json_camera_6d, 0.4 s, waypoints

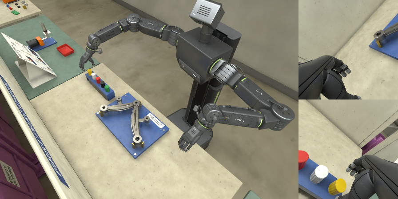R -427 -223 1313, 1 64 77, -79 47 -39, 56, tips 13 5 104, 18 73 105, 3 74 105, -10 74 102, -22 73 92. L 175 202 884, 0 64 77, 83 -43 35, 52, tips 13 -7 105, 18 -71 106, 3 -72 106, -10 -72 102, -23 -74 92. Base. Camera 991, -1 -64 -77
{"right": {"position": [-0.427, -0.223, 1.313], "rotation": [0.612, 0.603, -0.512, -0.791, 0.473, -0.388], "gripper": 0.056, "thumb": [0.013, 0.005, 0.104], "index": [0.018, 0.073, 0.105], "middle": [0.003, 0.074, 0.105], "ring": [-0.010, 0.074, 0.102], "little": [-0.022, 0.073, 0.092]}, "left": {"position": [0.175, 0.202, 0.884], "rotation": [-0.556, -0.640, 0.530, 0.831, -0.431, 0.351], "gripper": 0.052, "thumb": [0.013, -0.007, 0.105], "index": [0.018, -0.071, 0.106], "middle": [0.003, -0.072, 0.106], "ring": [-0.010, -0.072, 0.102], "little": [-0.023, -0.074, 0.092]}, "base": [0.000, 0.000, 0.000]}

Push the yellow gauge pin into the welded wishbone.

{"right": {"position": [-0.426, -0.221, 1.315], "rotation": [0.605, 0.608, -0.515, -0.796, 0.468, -0.384], "gripper": 0.056, "thumb": [0.013, 0.005, 0.104], "index": [0.018, 0.073, 0.105], "middle": [0.003, 0.074, 0.105], "ring": [-0.010, 0.074, 0.102], "little": [-0.023, 0.076, 0.091]}, "left": {"position": [0.176, 0.202, 0.884], "rotation": [-0.556, -0.640, 0.530, 0.831, -0.431, 0.351], "gripper": 0.052, "thumb": [0.013, -0.007, 0.105], "index": [0.018, -0.072, 0.106], "middle": [0.003, -0.072, 0.106], "ring": [-0.010, -0.071, 0.102], "little": [-0.023, -0.074, 0.091]}, "base": [0.000, 0.000, 0.000]}
